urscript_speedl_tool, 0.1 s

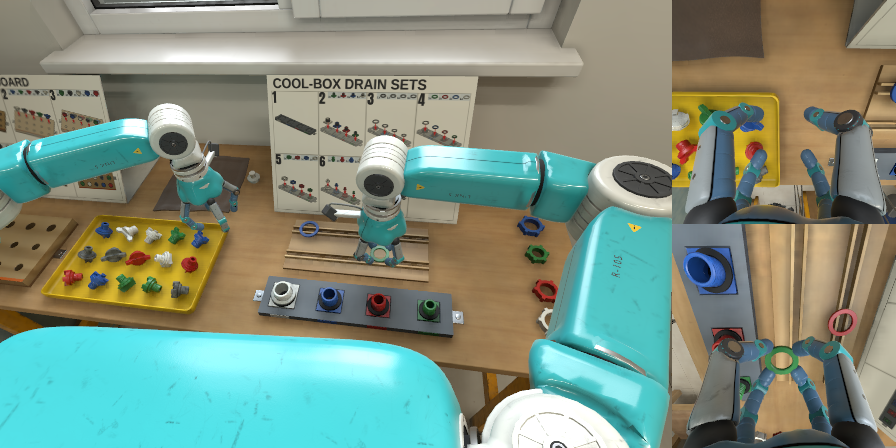R 42 556 375, 1 100 1, 81 -1 58, 31, tips 0 -25 122, 21 0 122, 0 20 122, -23 0 123. L -292 544 474, 0 100 0, 80 0 60, 61, tips 0 37 123, 37 0 123, 0 -38 123, -37 0 123. Base. Camera 630, -6 78 63, 100 8 0

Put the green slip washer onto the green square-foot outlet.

speedl(in_tool([-0.256, 0.024, 0.001, 0.00, 0.00, 0.00]), a=5) # right
rq_move(222) # right
set_thumb([0.000, 0.000, 0.000]) # right
set_index([0.000, 0.000, 0.000]) # right
set_middle([0.000, 0.000, 0.000]) # right
set_ring([0.000, 0.000, 0.000]) # right
speedl(in_tool([0.000, 0.000, 0.000, 0.00, 0.00, 0.00]), a=5) # left
rq_move(130) # left
set_thumb([0.000, 0.000, 0.000]) # left
set_index([0.000, 0.000, 0.000]) # left
set_middle([0.000, 0.000, 0.000]) # left
set_ring([0.000, 0.000, 0.000]) # left
set_base([0.000, 0.000, 0.00])
